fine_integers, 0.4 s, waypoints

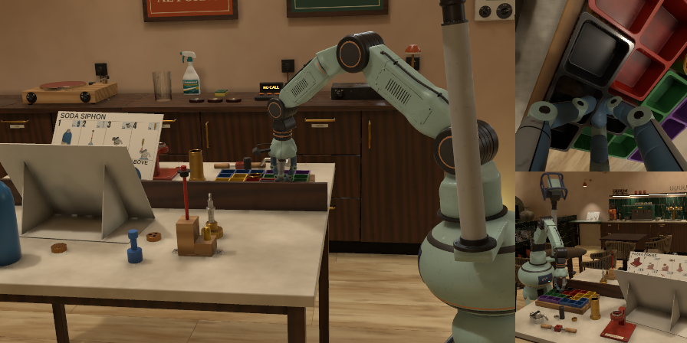R 582 -194 909, 9 -14 -99, 35 -92 16, 0, tips 0 -15 145, 5 -1 146, -5 0 146. Base. Camera -338 1530 1493, 49 -83 -27, -87 -50 -4
58210,-19377,90941,29393,5378,1007,27,0,-1473,14500,466,-60,14639,-496,-43,14621,0,0,0

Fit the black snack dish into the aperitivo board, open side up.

58210,-19377,90341,29400,5384,1023,2661,0,419,13406,-2616,-1452,12045,2509,-1433,12023,16,-13,0
